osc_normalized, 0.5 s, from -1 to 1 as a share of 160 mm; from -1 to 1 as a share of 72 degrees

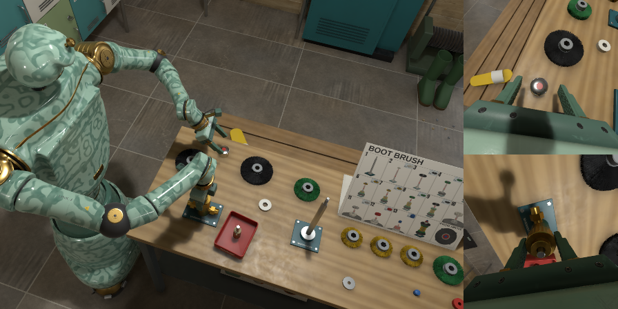R 522 40 870, 0 1 -100, 0 100 1, 53. L 499 310 850, 64 11 -76, 15 -99 -1, 72. Base. Camera 741 -520 1994, -13 56 -82, 95 31 6

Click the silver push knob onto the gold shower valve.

[0.003, 0.002, -0.002, -0.002, -0.002, 0.000, -0.20, 0.000, 0.000, 0.000, 0.000, 0.000, 0.000, -0.32, 0.000, 0.000, 0.000]
